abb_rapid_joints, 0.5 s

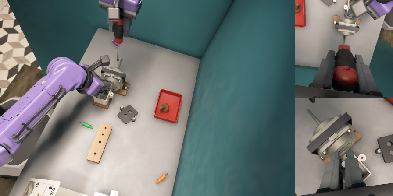R joints 93 34 78 103 57 57 17, 558 -6 94, 41 40 -82, 70 -71 0, 11. L joints 134 -8 28 46 20 -109 137, 596 55 306, -1 1 -100, -97 24 1, 32. Torso joints 748. Camera 640 -404 788, 9 46 -88, 99 6 13
T_ROB_R: MoveAbsJ [93.5,34.4,78.4,103.4,57.5,56.9,16.7], vmax, fine, tool0;
T_ROB_R: g_MoveTo 10.8;
T_ROB_L: MoveAbsJ [134.0,-8.0,28.3,46.5,19.7,-108.9,136.8], vmax, fine, tool0;
T_ROB_L: g_MoveTo 31.6;
Set_torso [748.2];

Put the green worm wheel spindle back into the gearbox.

T_ROB_R: MoveAbsJ [93.4,34.5,78.4,103.4,57.5,56.8,16.7], vmax, fine, tool0;
T_ROB_R: g_MoveTo 25.8;
T_ROB_L: MoveAbsJ [134.1,-8.0,28.4,46.6,19.7,-108.9,136.9], vmax, fine, tool0;
T_ROB_L: g_MoveTo 0.9;
